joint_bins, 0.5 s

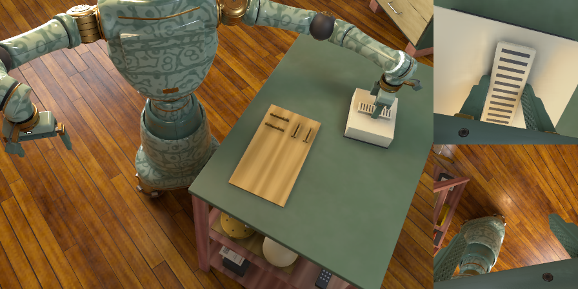R joints 119 52 -86 81 -139 146 153, 522 -355 1150, 0 0 -100, 0 -100 0, 110. L joints 69 73 -44 52 115 -119 74, 432 683 955, 2 -1 -100, 86 -51 2, 42. Torso joints 293. Base. Camera 1148 -26 2014, -54 11 -84, 19 98 1

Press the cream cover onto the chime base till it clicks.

128 128 128 128 128 128 128 255 128 127 128 127 128 128 127 145 128 128 128 128
